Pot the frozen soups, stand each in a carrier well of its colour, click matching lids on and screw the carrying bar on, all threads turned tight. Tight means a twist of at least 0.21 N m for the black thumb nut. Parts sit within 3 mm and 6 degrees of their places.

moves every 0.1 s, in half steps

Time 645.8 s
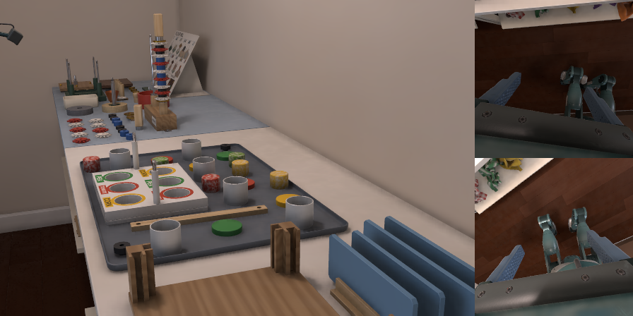C516 R359538455500600500503500400110e367495381 L367553535500600500503500400110e308520575

hold
B501502499
B505505495
B511511490
B517516486
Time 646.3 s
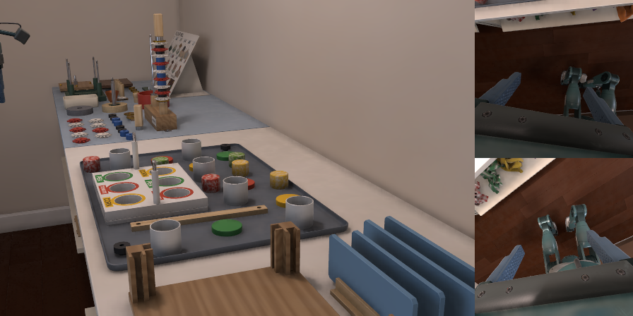C516 R362538456500600500501500400110e368495382 L372553537500600500500500400110e313520577

B521521482
B525525478
B529529474
B532531472
B534534470
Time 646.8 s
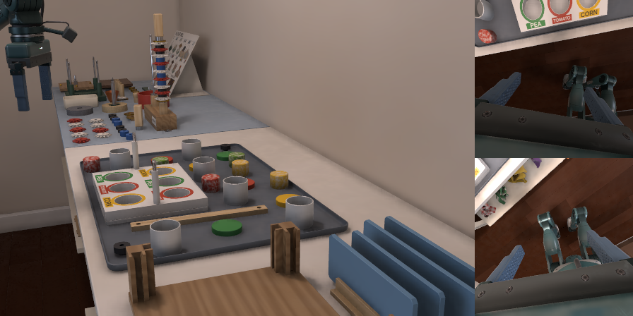C516 R378538465500600500492500400110e377495390 L396553544500600500491500400110e339520589

B536535469
B536534469
B535533470
B533533470
B531531472
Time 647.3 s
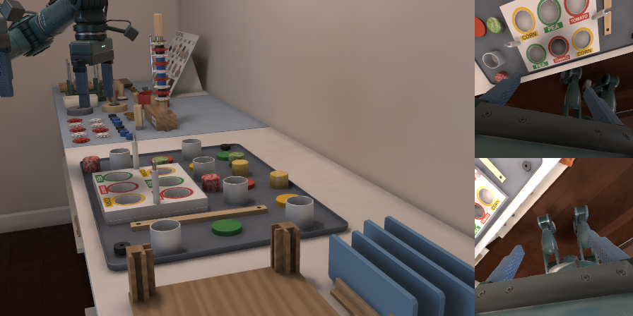C516 R400538473499600500480499402110e390495399 L427553549500600500480500402110e375520600

B528528475
B524524479
B520520482
B516515486
B510510491
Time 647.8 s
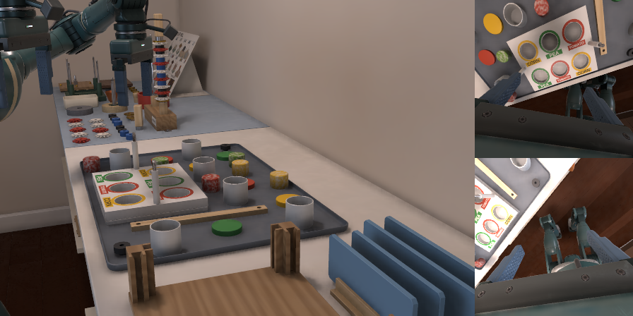C516 R413538476499600500473499404110e399495403 L446554551500600500473500404110e400520606

B504505496
hold
hold
hold
hold
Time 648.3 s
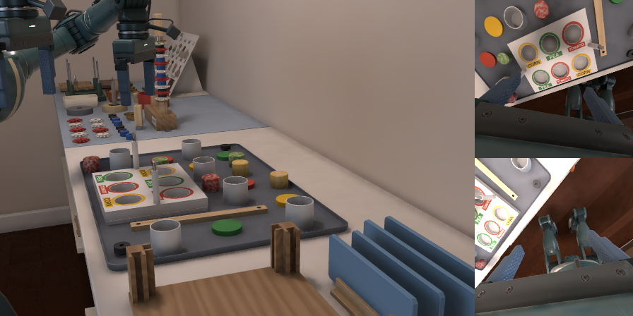C516 R414538477499600500473500404110e399495404 L446553551500600500472500404110e402520606

R495500485 L489510514
R490500471 L478518526500500500460
R490500478 L481514521500500500460
R495500487 L487508512500500500460
R496500491 L492506509500500500460
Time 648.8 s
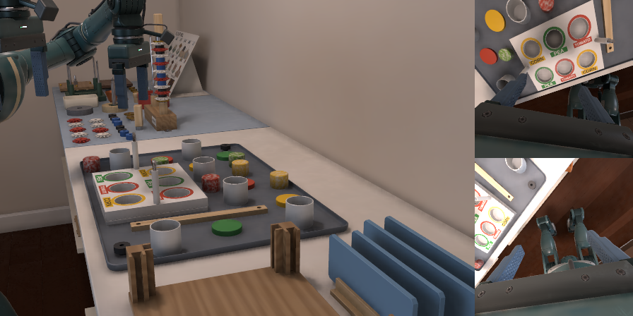C516 R412538472500600500473500404110e398495399 L442556555500600499472499404086e399528609

R497500493 L494506509500500500464
R497500493 L492506509
R498500491 L492506509
R496500491 L492506509
R495500493 L494506509
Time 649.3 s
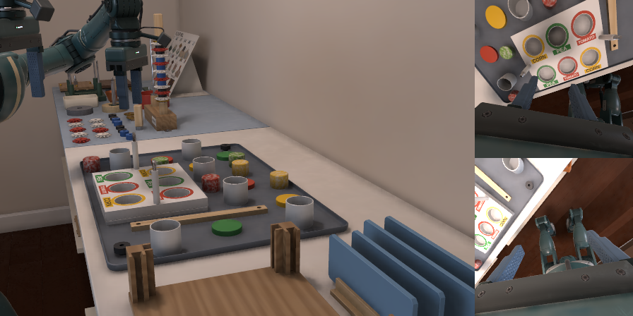C516 R411538470499600500473500404110e397496397 L440558557500600499472499404054e397533610

R497500493 L494506507
R498500491 L494506507500498500500
R498500491 L492506509
R498500491 L492506507
R497500493 L493506505500502502500
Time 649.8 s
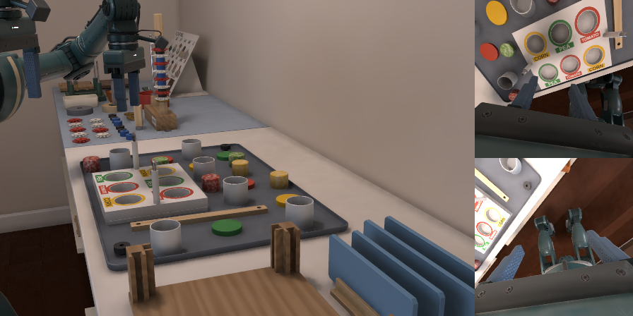C516 R410538467500600500473500404110e396496395 L438560559500600499473499404054e396537611

R498500491e496500497 L493506505e489502504
R498500491e495500493 L494506507e485498505
R496500491 L492508509e482500507
R495500493 L492508511e482502507
R497500493e497498495 L492506511500498500500e482502507
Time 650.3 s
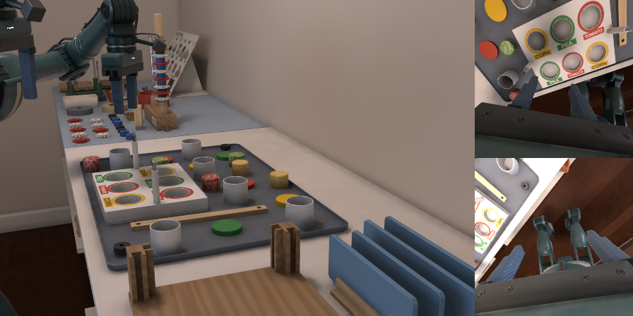C516 R409538465500600500473500404110e395496393 L436561562500600499473499404054e393538612

R498500491e495504493 L492506509
R490500471e487508475 L475520530500498500500e455520511
R479500443e470514447 L448542563e396532517
R471498424e457518430 L428556583500496500500e352526514
R468500418 L425560587500494500500e333504500
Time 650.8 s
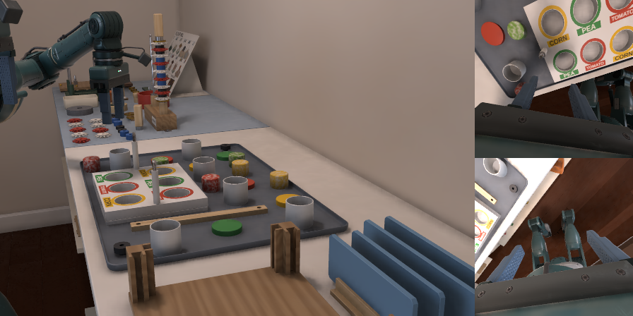C516 R405538452500600500473500404110e389499383 L424571576500600499476499403054e372544615

R468500418 L424562588500494500500e331474479
R470500418 L424560588502494500500e343454461
R470500420 L427558585502494500500e369468454
R471500423 L432556580502496498500e398496452
R477500436 L446552562e430508461
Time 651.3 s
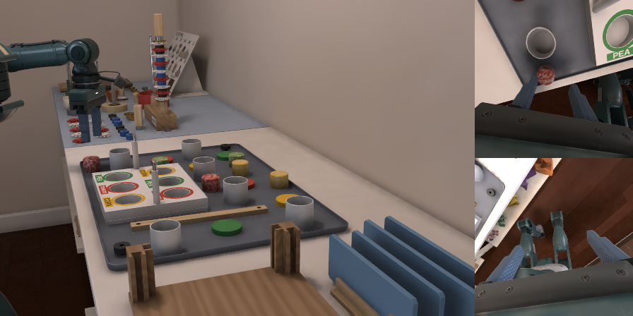C516 R397538430500600500473500404110e373507365 L404587598500600500481500402054e333538605

R483500454 L466542538500498500500e462508478
R493500476500500502500 L486526518e486508489
R498500491 L494510507
hold
hold
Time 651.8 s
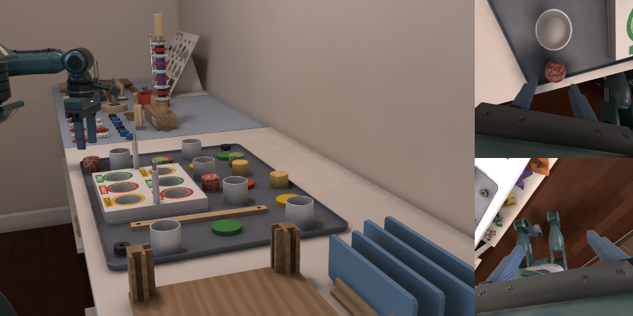C516 R395538425499600500473500404110e367510361 L401592601500600499481500402054e327539601

L502502498
L507508497502500500500
L509518496
L509534498
L504544499
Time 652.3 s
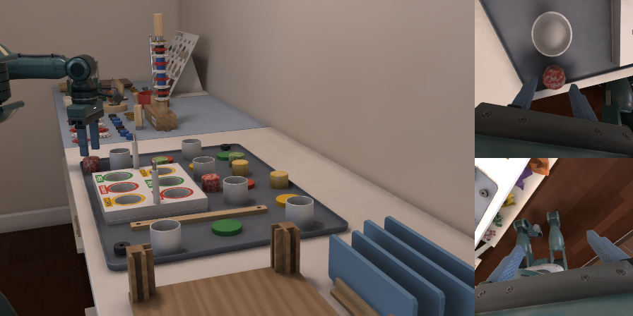C516 R395538425499600500473500404110e367510361 L403597601500600500481500402054e329539603

L502538498
L500524500
L500512500e498506500
Le498506500
hold
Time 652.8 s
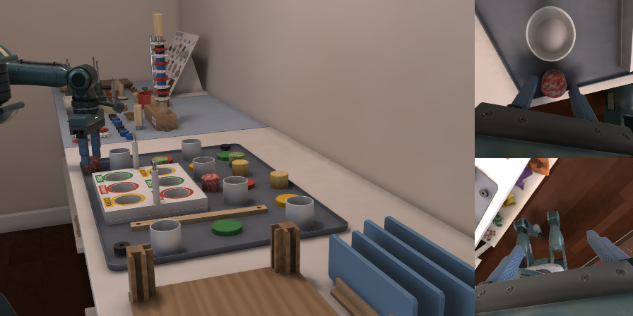C516 R395538425499600500473500404110e367510361 L403602601500600500481500402054e329540603

L500498500500500500483
hold
hold
hold
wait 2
L500486500
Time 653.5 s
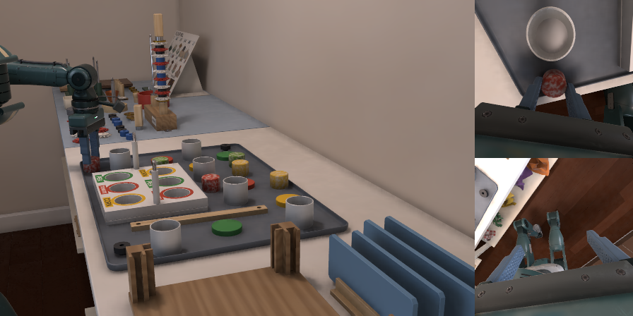C516 R395538425499600500473500404110e368510361 L403602601500600500481500402041e329540603

L502470500
L508446500
Re500500500 L520430500e520490512
L538432502e540494523
L553446503
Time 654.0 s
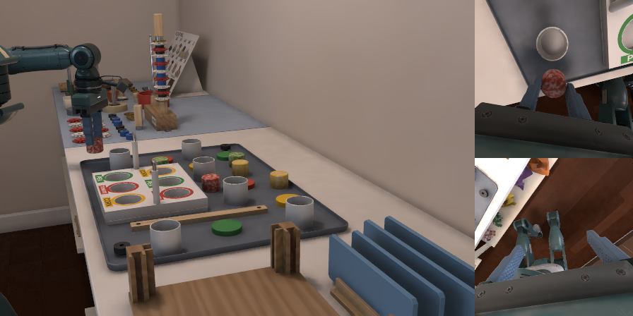C516 R395538425499600500473500404110e367510361 L408588601500600501481501402041e334538606

L565466503
L567486504
L549502502
L528510502
L512508502
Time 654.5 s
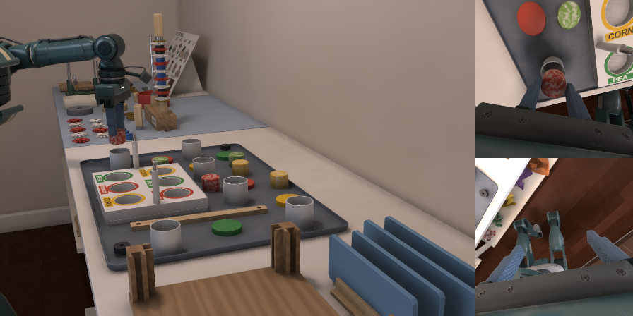C516 R395538425499600500473500404110e368510361 L421584602500600501481501402041e348536612

L504504501
hold
hold
L498512502
L498526502
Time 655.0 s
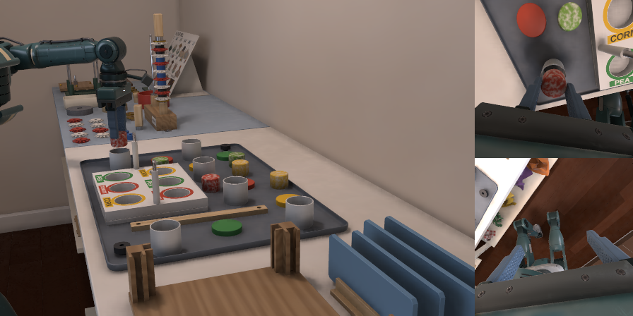C516 R395538425499600500473500404110e368510361 L422586602500600501481501402041e348536612

L500532502e500510500
L500532502
L500530500
L498526500
L500518500
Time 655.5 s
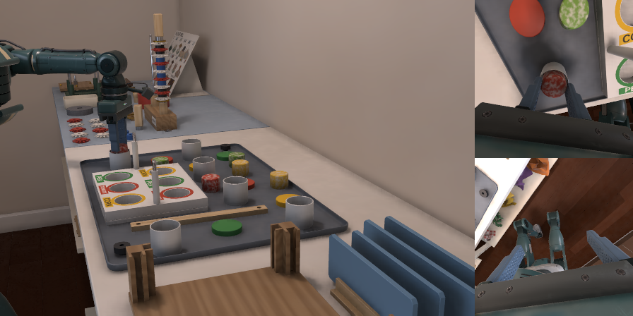C516 R395538425499600500473500404110e367510361 L422595603500600500481500402041e348537612

L500510502500500500525
hold
L500500500
hold
hold
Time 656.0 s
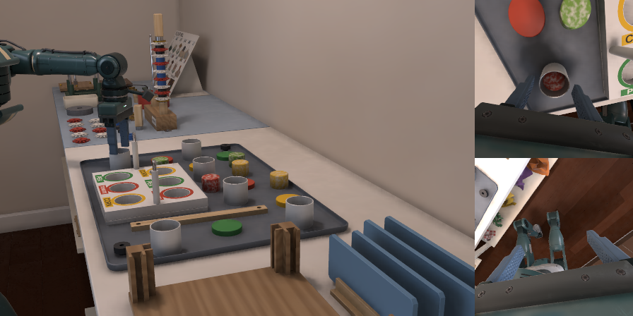C516 R395538425499600500473500404110e367510361 L422595603500600500481500402066e348537612

hold
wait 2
L513486497500502500489
L530474492500508500500
L559478484500528500500
L580488478500546500500
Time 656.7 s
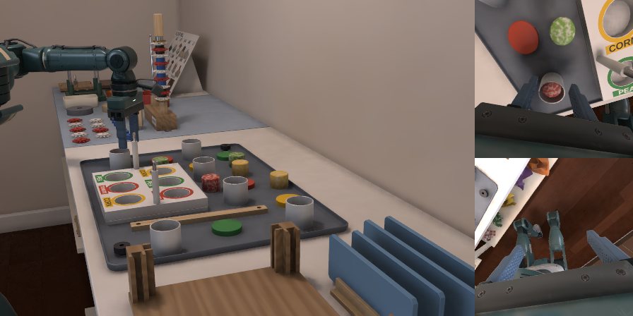C516 R395538425499600500473500404110e367510361 L431591600500600501467501406055e355537613

L591500476500554500500
L586508477500554500500
L567514483500540500500
L541518490500524500500
L519512496500512498500
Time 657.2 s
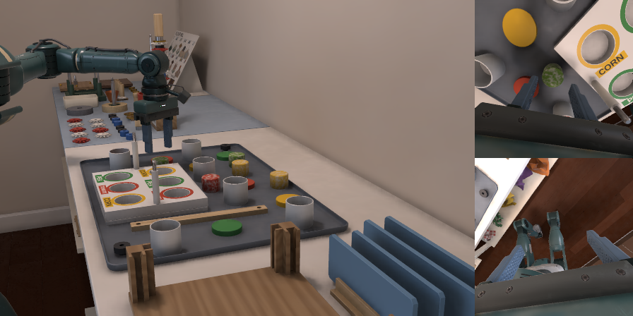C516 R395538425499600500473500404110e367510361 L449594596500600500435500424055e377537615

hold
hold
hold
L500516502
L500532502e500508502
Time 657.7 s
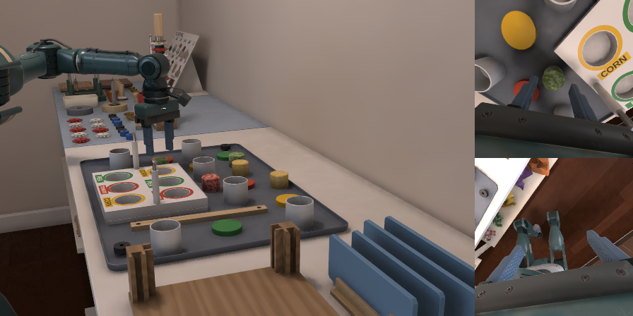C516 R395538425499600500473500404110e367510361 L449596596500600501435501424055e377537615

L498536502
L500530502
L498520502
hold
hold
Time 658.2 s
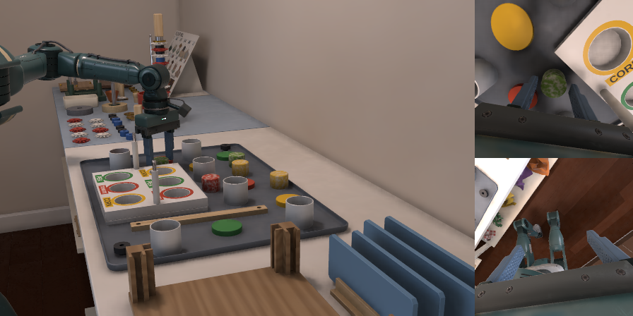C516 R395538425499600500473500404110e367510361 L448602597500600501435501424055e377538615

L500498500500500500482
hold
hold
hold
hold
hold
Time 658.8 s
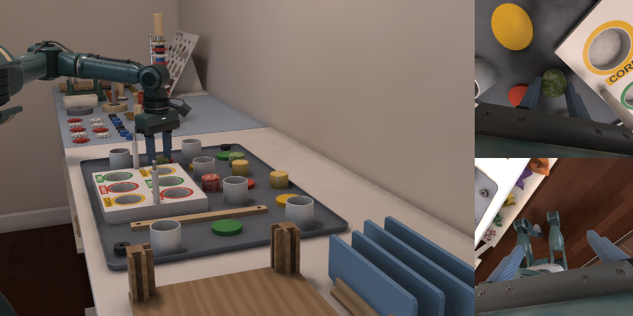C516 R395538425499600500473500404110e367510361 L448602597500600500435500424041e377538615

L504484503
L508466510
L519450528
L533442550
L547446569
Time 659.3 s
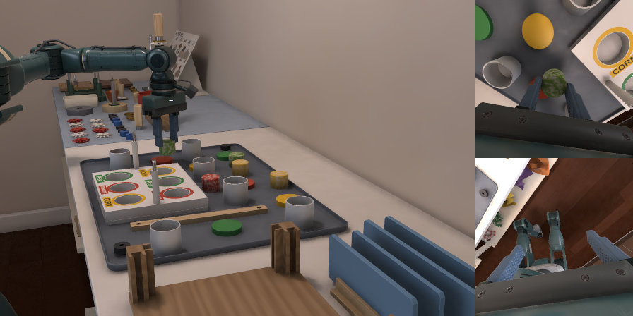C516 R395538425499600500473500404110e367510361 L454590605500600500435500424041e380538615

L557456581
L555466581
L548476573
L534492552
L522504531
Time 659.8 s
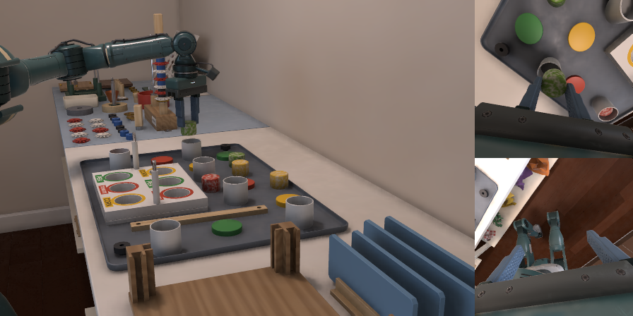C516 R395538425499600500473500404110e367510361 L466584623500600500435500424041e393538612

L511506515
L503502505
hold
hold
L500512500
L498526502
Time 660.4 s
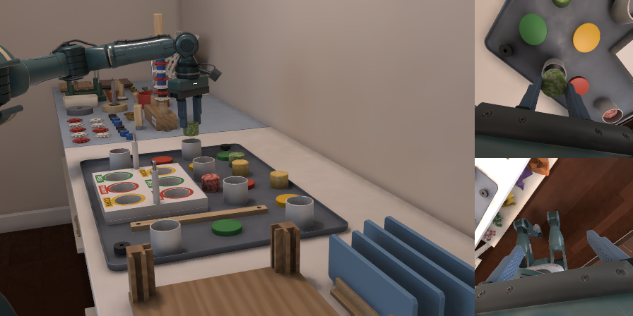C516 R395538425499600500473500404110e367510361 L467585624500600501435501424041e394539612

L498532502
L500532500
L500530500
L498526500
L500516500
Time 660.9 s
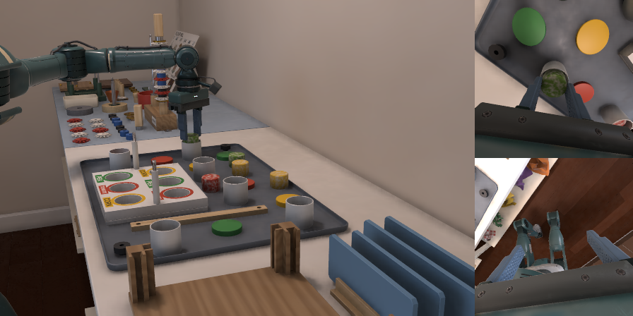C516 R395538425499600500473500404110e367510361 L466594624500600501435501424041e393539612

L500508500500500500525
L500504500
hold
hold
hold
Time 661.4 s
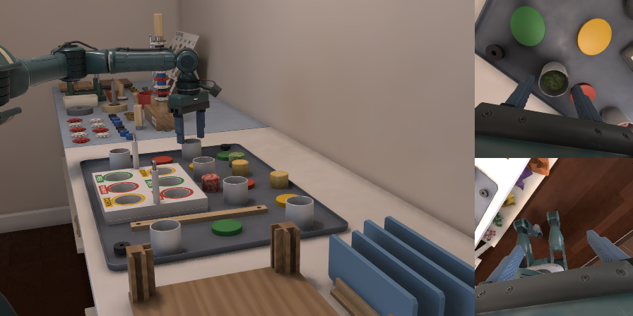C516 R395538425499600500473500404110e367510361 L467595624500600501435501424066e393539612

hold
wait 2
L507488495
L519478486500500500489
L543478470
L567486455
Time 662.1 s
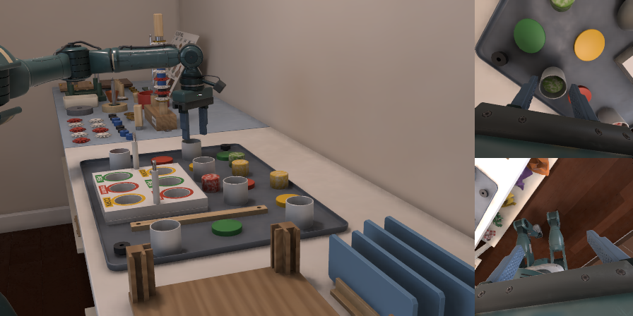C516 R395538425499600500473500404110e368510361 L471591621500600501435501424055e398539610

L586494442
L588500439e587500455
L586506442e582498450
L574510448e572500448
L552514464
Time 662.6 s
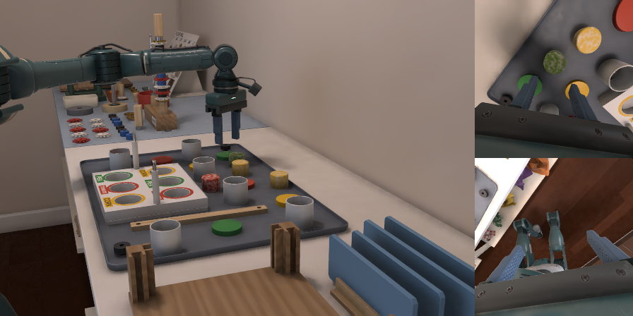C516 R395538425499600500473499404110e367510361 L494592606500600501435500424055e420540597

L528514481
L512512492
hold
hold
hold
hold
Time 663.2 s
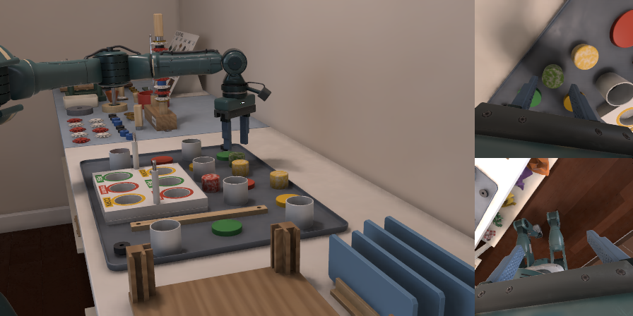C516 R395538425499600500473500404110e367510361 L498594604500600501435501424055e424541594

L500500500498500500500
L500508500
L502524502
L502532502
L502534500
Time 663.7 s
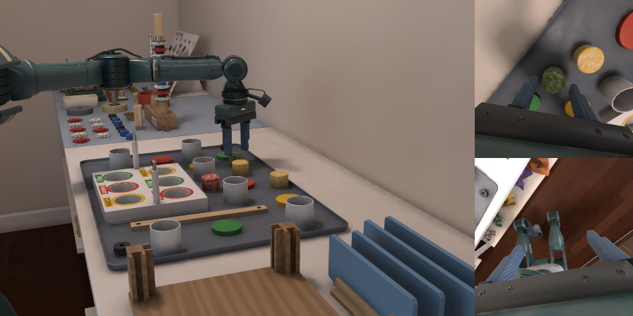C516 R395538425499600500473500404110e368510361 L498599604500600500435500424055e424543594

L500526500
hold
L500502502
hold
L500500500500498500483
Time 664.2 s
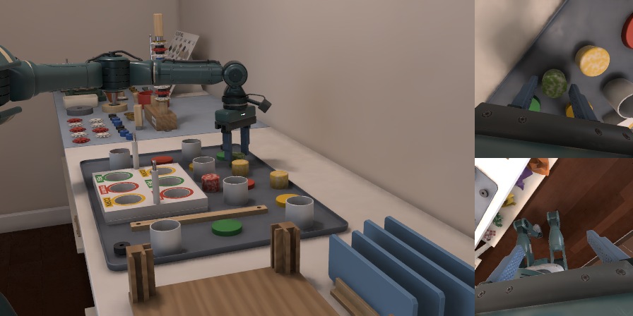C516 R395538425499600500473500404110e368510361 L498601604500600500435500424054e424544594

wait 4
L500500500500500500496
hold
hold
L498484498
L493466492
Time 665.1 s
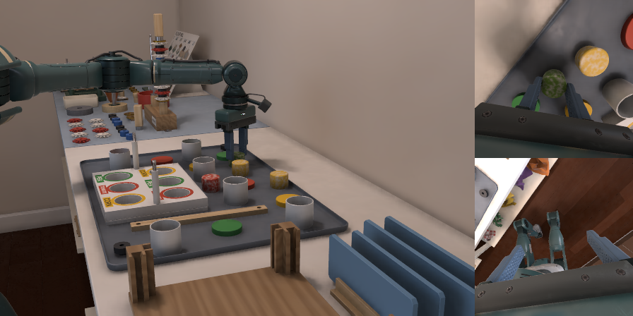C516 R395538425499600500473499404110e367510361 L498600604500600500435500424041e424543594

L479448473
L463440453
L448442436
L440452424
L439462422
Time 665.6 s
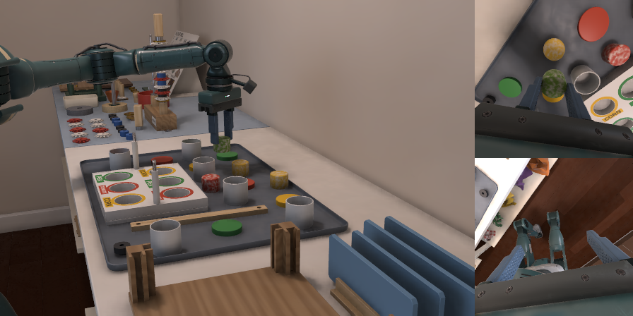C516 R395538425499600500473499404110e368510361 L487586590501600501435501424041e414540602

L447474432
L461492453
L477504473
L489506485
hold
